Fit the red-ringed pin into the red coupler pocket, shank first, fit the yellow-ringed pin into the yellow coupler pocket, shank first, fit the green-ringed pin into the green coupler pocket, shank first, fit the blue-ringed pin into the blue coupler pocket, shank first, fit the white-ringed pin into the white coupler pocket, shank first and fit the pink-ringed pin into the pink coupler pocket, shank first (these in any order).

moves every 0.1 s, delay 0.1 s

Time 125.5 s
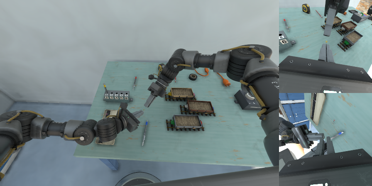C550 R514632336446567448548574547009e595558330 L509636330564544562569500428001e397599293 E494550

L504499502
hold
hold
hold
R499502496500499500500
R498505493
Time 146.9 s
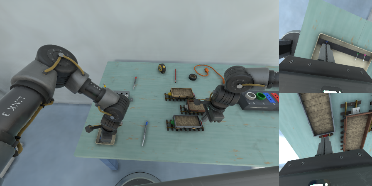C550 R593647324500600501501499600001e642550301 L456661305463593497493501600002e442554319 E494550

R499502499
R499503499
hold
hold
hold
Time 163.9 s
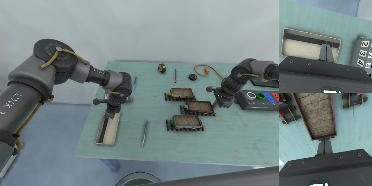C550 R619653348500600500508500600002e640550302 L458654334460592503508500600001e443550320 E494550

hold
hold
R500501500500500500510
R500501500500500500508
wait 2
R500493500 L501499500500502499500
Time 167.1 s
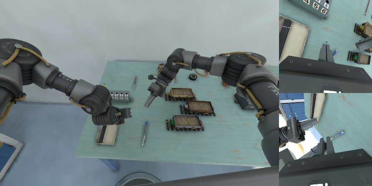C550 R514632336447567448548574547009e594564330 L489642331531580552594466496001e419548317 E494550

L516496498514517500500
L516495498514517500500
L517495498515517500500e474537486
L517494499515516500500e473541484
L516495499516515500500e478541484
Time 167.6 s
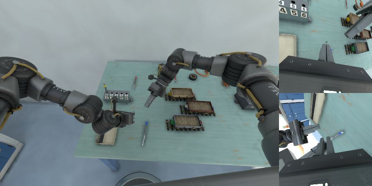C550 R514632336447567448548574547009e594564330 L497640330545568558589471464001e410560314 E494550

L516494499517515500500e485538485
L516495499517514501500e488540484
L516494500518514501500e489543481
L516494501518513501500e493540482
L516494502519512501500
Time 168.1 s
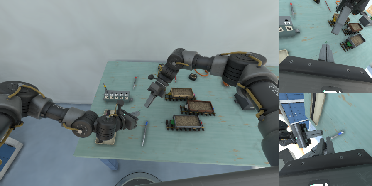C550 R514632336447567448548574547009e594564330 L504638330556555562579485441001e403578307 E494550

R500500499 L516495503516510501500
L517496504511507500500
L513496504506504500500
L508498502
R500500500
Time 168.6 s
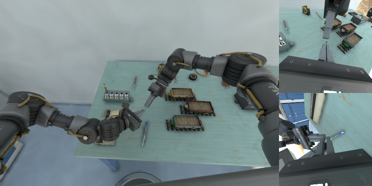C550 R514632336447567448548574547009e594564329 L511636332565542564570500429001e405587304 E494550

hold
hold
R498503497
R497505494
R497505494500499501500
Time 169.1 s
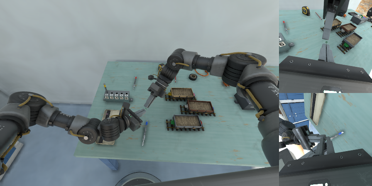C550 R514633335447567448548574547009e594564329 L512636332565542564570500429001e405587304 E494550

R498502497
R499501499
hold
R500500500500500500497
R500500500
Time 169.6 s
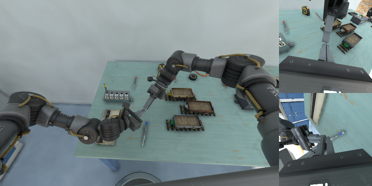C550 R513634334447567448547574548009e594565329 L512636332565542564570500429001e405587304 E494550

hold
R500500500500500499497 L500499500
L500499500500500500510
L500499500500500500509
R500501500500500500507
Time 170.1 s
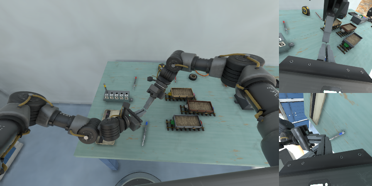C550 R513634334447567448547574547001e594565329 L512636332565542564570500429010e405587304 E494550

R500500500
hold
hold
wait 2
R505497502502498499500 L495499498498498499500
R512494503505495498500 L490498496494496499500
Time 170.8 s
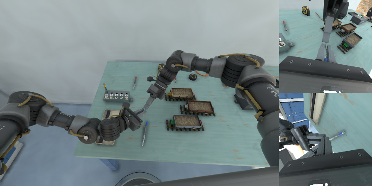C550 R513634334447567448547574547001e594565329 L512636332565542564570500429009e405587304 E494550

R520493502510491496500 L486499496488493498500
R524495498513488495500 L486500498484491498500
R527497495515486494500 L486502499482489498500
R527499493515485493500 L486503501482487498500e502465514
R528501492516485493500 L485504501482486498500
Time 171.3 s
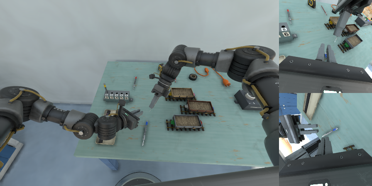C550 R522632334459578452543563565001e597557330 L506636331559551562577486438009e402580306 E494550

R526503492516486493500 L485504502482486499500
R526504491516486493500 L484504502482486499500
R526504491515486493500 L485504503483485499500
R525505490515485493500 L485506503483484499500
R525506490515485493500 L485506504484483499500
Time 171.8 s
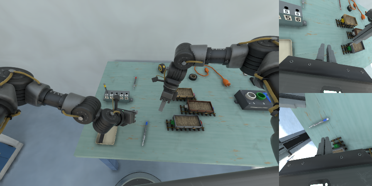C550 R534633330478592467531539587001e602550328 L499637331548567557588469463009e406565311 E494550

R524507490515485493500 L485505504484483500500
R524508491515486493500 L485505504485482500500
R522510491515486494500e503495499 L485505504486482500500e519478508
R521512492515486494500 L485506504486482500500e516482505
R515513493512489495500 L486505504487482501500e516484506
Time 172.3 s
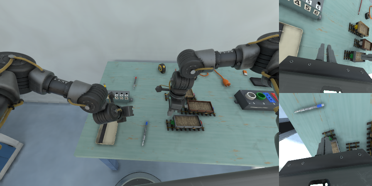C550 R544636326493599485514516598001e606547327 L493640333535578552593463494009e413555315 E494550

R510512495508493496500 L486506503487481501500
R504508498504497498500 L486505504488480501500
L486506504488480502500
L486505504489480502500
L487505504490480502500
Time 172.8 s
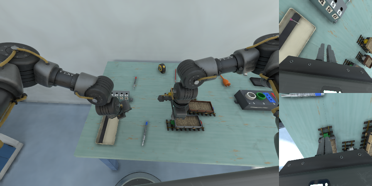C550 R550641324500600500501500600001e605548327 L485643335519589542588466533009e419550317 E494550

L486505504491480503500
L486505504491480503500
L486505504492480504500
L487506504493480504500
L487506504493479504500
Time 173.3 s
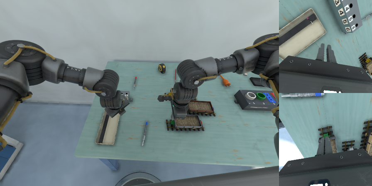C550 R550641324500600500501500600001e605548327 L480645337505595532575476561009e424550318 E494550

L487506504494479504500
L487505504494479505500e516497503
L487506503495479506500e522493503
L487505504495479507500e523493503
L487506504496479507500e521499502
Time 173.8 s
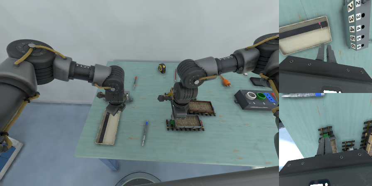C550 R550641324500600500501500600001e605548327 L473648339487597519549489587009e431549319 E494550

L487507503496479507500e522499502
L488507503497479507500e523501502
L488506504498480508500e524503500
L489507503499480508500e526502500
L489508503499480509500e528506499
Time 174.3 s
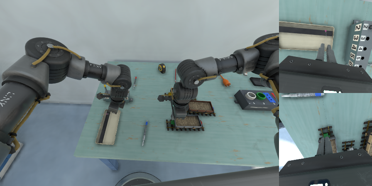C550 R550641324500600500501500600001e605548327 L467651341472596506517499598009e441549319 E494550

L490509503500480509500
L492511502500485507500
L493512502500491504500
L496509501
hold
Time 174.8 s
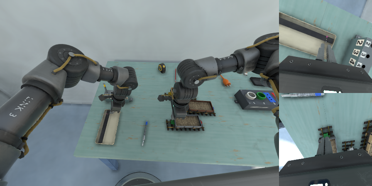C550 R550641324500600500501500600001e605548327 L462655342460592496490500600009e451554319 E494550

hold
hold
hold
hold
L499500500
hold
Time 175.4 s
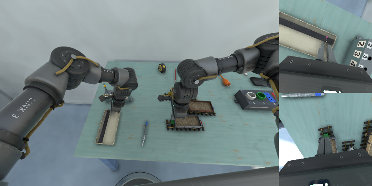C550 R550641324500600500501500600001e605548327 L462656342460592496490500599009e451555319 E494550

hold
hold
R501506500 L496504500
R501512500500499499500 L492508499
R501515500 L490510499500499501500
R500512500 L492509499
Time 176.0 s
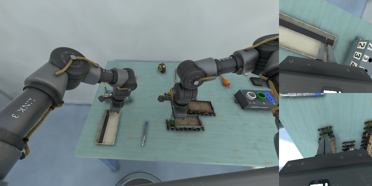C550 R550643324500600500501500600001e605549327 L461658342460591496490500599009e450556319 E494550

R500508500 L496506500
L499503500
R500502499
hold
hold
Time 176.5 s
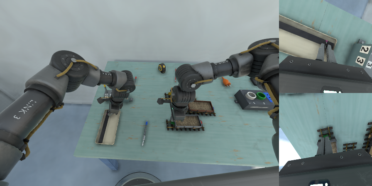C550 R550646324500600500500500600001e604552327 L459660342459591496489500599009e449558319 E494550

hold
R500500500 L500500500
R500501500 L500500500500500500497
R500502500
R500502500
R500502500 L500500500500500500497
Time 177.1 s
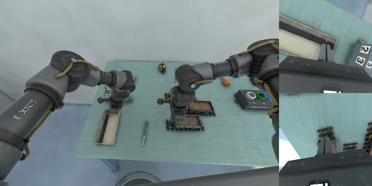C550 R550647324500600500500500600001e604552327 L459660342459591496489500599002e450558319 E494550

R500502500
R500502500
hold
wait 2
R500501500 L500499500
R500503500 L500497500
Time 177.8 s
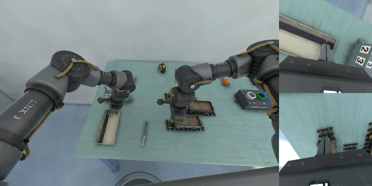C550 R550648324500600500500500600001e604553327 L459660342459591496489500599001e450558319 E494550

R500505500 L500493500
R500505500 L500491500
L499492500
L499496499
hold
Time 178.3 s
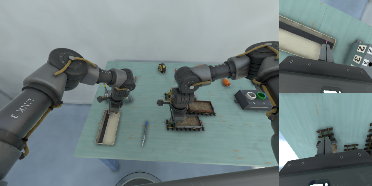C550 R550649324500600500500500600001e604554327 L459658342459591496489500599001e449556319 E494550

hold
hold
R500504500 L500495500
R500507500 L500490500
R500509499 L500487500
R500508500 L500489500
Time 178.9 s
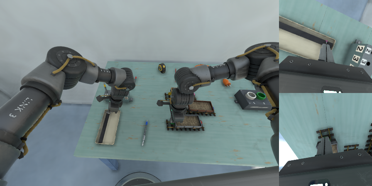C550 R550650324500600500500500600001e604555327 L459656342459591496489500599001e448555319 E494550

hold
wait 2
L500500500
hold
R500501500500500500510
R500501500500500500508
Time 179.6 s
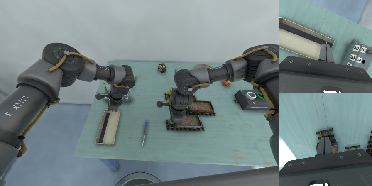C550 R550652324500600500500500600001e604557327 L459653342459591496489500599001e448552319 E494550

hold
hold
R500493500 L501499500500502498500
R500482500 L502496500500506497500
R498473500498503501500 L504494499500511494500
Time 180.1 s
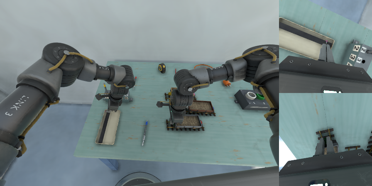C550 R550653324500600499500501600009e604556327 L459653342459591496489500599001e447552319 E494550

R494473501493507504500 L507492498501516493500
R489477502488512505500 L510492497501519491500
R485481505486514506500 L512493496501520491500e482482500
R482485506485514506500 L513494497502520492500e484485499
R480487508485513507500e498498502 L513495496502521492500e486486499
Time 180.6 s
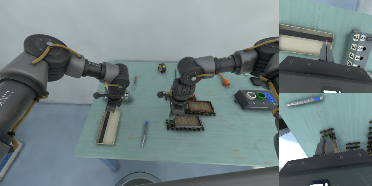C550 R547641325494599488513513598009e606550327 L462650341471595506514499599001e439546320 E494550

R479489508485513507500e496500502 L514496495503521493500e484491499
R479486509486514507500 L513494496503521493500e486491499
R478490508486514506500 L514497495504521494500
R478490508486514506500 L514496496505521494500
R477492509485513506500 L515496496506521494500
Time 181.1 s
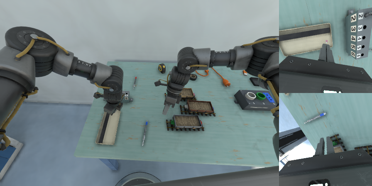C550 R537636329479592468531538587009e605550327 L469648339485597518546491588001e433542319 E494550

R477492509485514506500 L514496496506521495500
R476492509486514507500 L514497496506520495500
R475493508486514507500 L514497496507520496500
R475495507486514506500 L515496496508520496500
R475497505485514506500 L515496495508521497500e493500499
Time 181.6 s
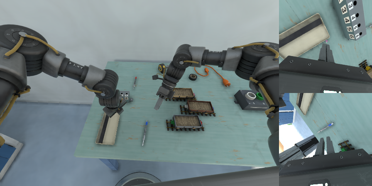C550 R527632333463581455542558570009e600556329 L475647337500596529569479569001e428541318 E494550

R476499504487512506500 L515496496509521497500e493500499
R481503500491508504500 L514497496509520497500
R487503499495505503500 L514496496510519497500e486510499
L514496495511519498500e481519498
L515496495512519499500
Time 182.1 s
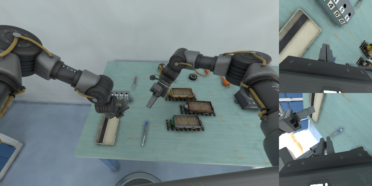C550 R516632334448567448548574547009e596563329 L482644335517590540587467536001e423541318 E494550

R500500500 L515496496512519499500
R500500500 L515496496512519499500
L514496496513518499500
L515496496514518500500
L515496496514517500500
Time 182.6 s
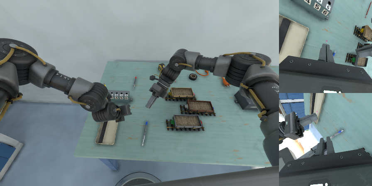C550 R516632334447567448548574547009e597564329 L489642334531582549593463504001e416549316 E494550

L515496496514517500500e476531490
L515496496515517500500e473535488
L515495496516516501500e476537487
L515495496517516501500e483533488
L516495496517515501500e483539485
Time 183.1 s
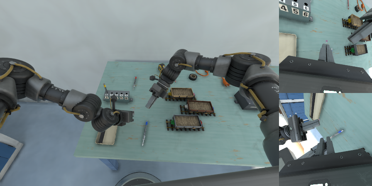C550 R516632334447567448548574547009e597564329 L497641332546569557589468468001e407562313 E494550

L516495497517515501500e482544481
L515495497518514501500
L514494498519514502500
L515495498519513502500
L516494500520512502500
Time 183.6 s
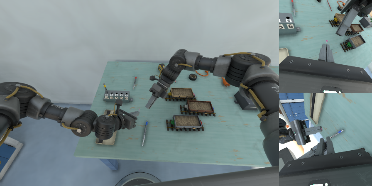C550 R516632334447567448548574547009e597564329 L503639331556555561580481443001e401579305 E494550

L517495501517510501500
L516496502512507501500
L513496502507504500500
L508498502
hold
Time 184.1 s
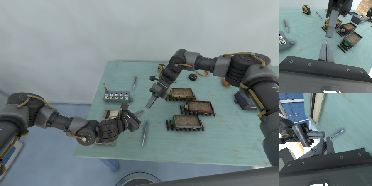C550 R516632334447567448548574547009e597564329 L510637331565541564570500429001e404588303 E494550

hold
hold
R497502497
R496504494
R496505494
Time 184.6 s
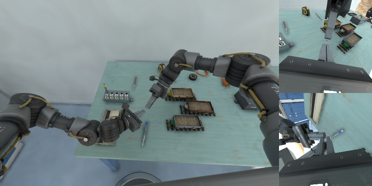C550 R515633334447567448548574547009e597564329 L511636331565540564570501428001e405589303 E494550

R498503496
hold
hold
R500500500
R500500500500499500497
hold
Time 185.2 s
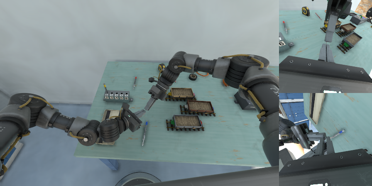C550 R514634333447567448548574547009e597565328 L511636331565540564570501428001e405589303 E494550

hold
R500500500500500500497
L500500500500500500510
L500500500500500500509
R500500500500500499507
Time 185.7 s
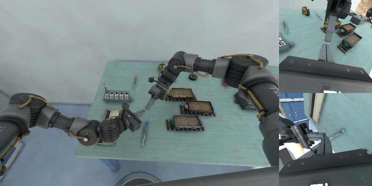C550 R514634333447567448547575547001e596565329 L511637331565540564570501428001e405589303 E494550

hold
hold
hold
hold
hold
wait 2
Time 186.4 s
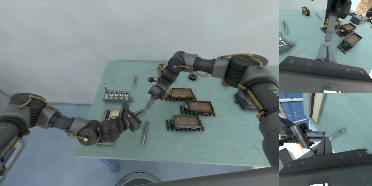C550 R514634333448567448548574547001e596565329 L511637331565540564570501428009e405589303 E494550

R508496505502499500500 L495498496499500501500
R519493512504497499500 L489495492498499502500
R533492520508493497500 L480493490496497503500
R543495523511490495500 L474494490494495504500
R548497525514488494500 L469495493492495505500e476479497
R550500525514487493500 L468496496491495506500e477471500
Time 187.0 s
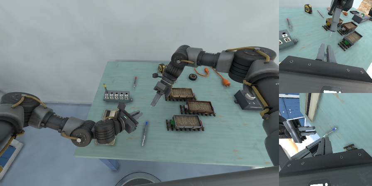C550 R525631339454573450546568557001e598558329 L505635328562546564572500431009e400586302 E494550

R551501525514486493500 L467497499491495506500e480462503
R551502525514486493500 L467498500492495506500e487456507
R551503526514487494500 L466500502492495506500e488455506
R551504526514487494500 L466500504491495506500e489458503
R551504526515487493500 L467501505491494506500
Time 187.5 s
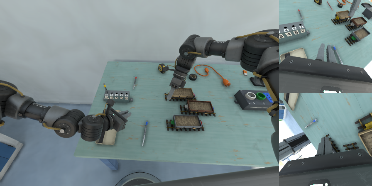C550 R546632349470586459538550577001e600546329 L491633327553558562577498436009e391569303 E494550

R550504526515487493500 L468501506491494506500e493463503
R550505525514487493500 L473502505493496505500e496472500
R551506525514487493500 L480502504494497504500e495483499
R550507526514487493500 L489502502e497491500
R550508526515487494500
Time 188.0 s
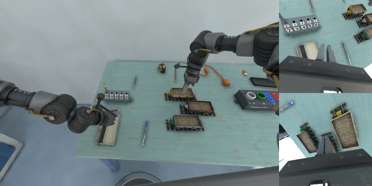C550 R572634363487596477522525594001e604540327 L476633329543570557582496443009e387556303 E494550

R549510526515487494500e521504491
R547511524514488494500e521508491
R538513519510491495500
R526513513506494497500 L500500500
R513509507 L499500500
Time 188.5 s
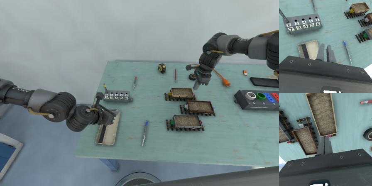C550 R592638374498600496506504600001e612541324 L475634330542571557583496444009e386555303 E494550

hold
hold
hold
hold
hold
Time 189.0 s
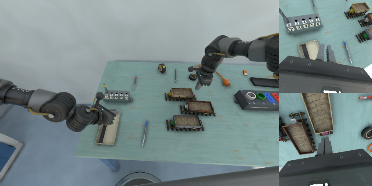C550 R598641376500600499502501600001e613543323 L475634330542571557583496444009e387555302 E494550

hold
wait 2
R500506500
R500512500501500499500
R500515500
R500512500
